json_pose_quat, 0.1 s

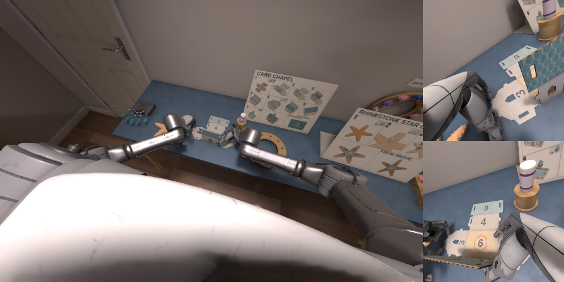R 532 106 32, -27 75 -60, 87 -7 -49, 42, tips 12 11 130, 16 90 132, 7 47 80, -11 43 71. L 551 295 4, 0 -9 -100, -100 1 0, 26, tips 15 -20 123, 18 -77 124, 7 -47 73, -11 -44 65. Base. Head 18 61. Camera 114 21 763, 46 15 -88, 32 -95 0
{"right": {"position": [0.532, 0.106, 0.032], "rotation": [0.430, -0.722, -0.527, -0.125], "gripper": 0.042, "thumb": [0.012, 0.011, 0.130], "index": [0.016, 0.090, 0.132], "middle": [0.007, 0.047, 0.080], "ring": [-0.011, 0.043, 0.071]}, "left": {"position": [0.551, 0.295, 0.004], "rotation": [0.033, 0.701, -0.711, 0.031], "gripper": 0.026, "thumb": [0.015, -0.020, 0.123], "index": [0.018, -0.077, 0.124], "middle": [0.007, -0.047, 0.073], "ring": [-0.011, -0.044, 0.065]}, "base": [0.000, 0.000, 0.000], "head": [0.321, 1.065]}

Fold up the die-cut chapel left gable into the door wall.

{"right": {"position": [0.531, 0.106, 0.026], "rotation": [0.432, -0.725, -0.523, -0.116], "gripper": 0.047, "index": [0.012, 0.102, 0.131], "ring": [-0.011, 0.043, 0.072]}, "left": {"position": [0.550, 0.295, 0.000], "rotation": [0.035, 0.699, -0.714, 0.030], "gripper": 0.011, "thumb": [0.017, -0.052, 0.112], "index": [0.023, -0.046, 0.108], "middle": [0.007, -0.047, 0.070], "ring": [-0.011, -0.045, 0.062]}, "head": [0.319, 1.064]}
